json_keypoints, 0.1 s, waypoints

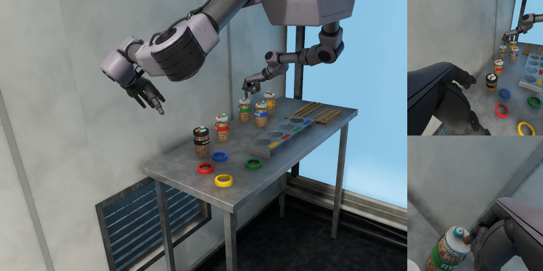R 518 -396 133, 26 16 -95, 90 32 29, 0, tips 21 44 80, 21 48 125, 5 43 74, -11 40 66, -27 37 59. L 352 329 320, -32 -38 -87, -77 64 0, 96, tips 15 12 123, 26 -105 124, 5 -106 125, -16 -106 122, -40 -102 103. Base. Camera -521 1059 687, 63 -67 -39, -75 -66 -7
{"right": {"points": [487.6, -415.5, 247.8, 509.2, -399.7, 130.4, 527.2, -393.2, 136.3], "thumb": [20.9, 44.4, 80.4], "index": [20.5, 48.3, 124.7], "middle": [5.0, 43.4, 74.3], "ring": [-11.3, 39.6, 66.4], "little": [-27.0, 37.4, 59.2]}, "left": {"points": [391.0, 374.9, 424.1, 308.0, 366.3, 320.2, 396.9, 291.8, 320.1], "thumb": [15.1, 12.0, 123.1], "index": [25.9, -105.4, 124.4], "middle": [5.0, -106.2, 125.3], "ring": [-16.1, -106.3, 121.7], "little": [-39.7, -102.0, 103.2]}, "base": [0.0, 0.0, 0.000]}

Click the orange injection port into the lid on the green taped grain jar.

{"right": {"points": [490.6, -412.3, 241.8, 509.5, -397.4, 123.8, 527.7, -391.0, 129.2], "thumb": [21.2, 45.1, 80.5], "index": [20.6, 48.5, 124.6], "middle": [5.0, 43.3, 74.2], "ring": [-11.1, 39.0, 67.0], "little": [-26.9, 37.4, 59.2]}, "left": {"points": [389.7, 376.4, 424.9, 306.5, 368.1, 321.1, 395.5, 293.6, 320.7], "thumb": [15.0, 11.9, 123.1]}, "base": [0.1, -0.4, 0.000]}
